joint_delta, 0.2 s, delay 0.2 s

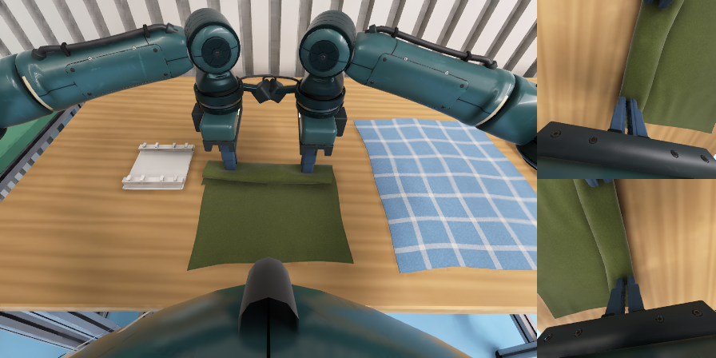R joints 82 26 -76 100 84 -101 -15, 443 -71 30, 1 1 -100, 100 -4 1, 7. L joints 87 26 -83 98 88 -96 -21, 451 70 30, 0 0 -100, -100 3 0, 6. Torso joints 264. Base. Head 0 49. Camera 107 0 369, 66 0 -75, 0 -100 0

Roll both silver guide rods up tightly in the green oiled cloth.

R493518495583508498566497 L494524503583507497560502
